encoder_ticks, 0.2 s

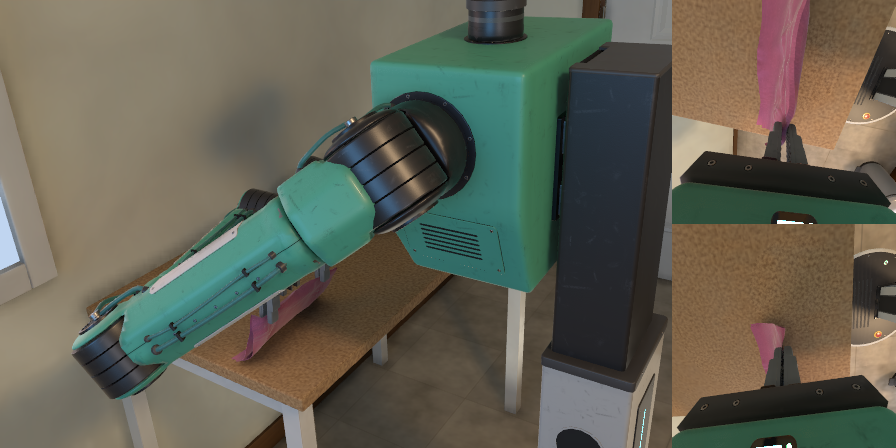R joints 55 31 -82 117 54 -93 -7, 444 -76 90, 9 -1 -100, -100 1 -9, 2. L joints 52 33 -79 119 51 -95 -9, 442 90 91, 10 1 -100, -100 0 -10, 8. Torso joints 726. Base. Camera -330 877 779, 55 -72 -43, -81 -58 -8
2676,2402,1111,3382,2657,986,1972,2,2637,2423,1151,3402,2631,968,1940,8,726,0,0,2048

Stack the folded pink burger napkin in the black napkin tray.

2702,2398,1133,3374,2691,968,1957,0,2663,2418,1173,3394,2665,949,1929,4,726,0,0,2048
